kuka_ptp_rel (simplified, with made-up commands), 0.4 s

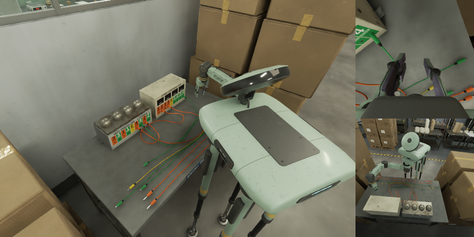R joints 61 100 -76 90 96 -97 35, 776 -142 101, 14 -1 -99, -7 -100 0, 44. Torso joints 583. Base. Camera -331 499 952, 69 -28 -67, -36 -93 3

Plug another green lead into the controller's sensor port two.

PTP_REL {A1 4.42, A2 0.96, A3 -0.95, A4 -0.56, A5 0.17, A6 -0.57, A7 10.71}
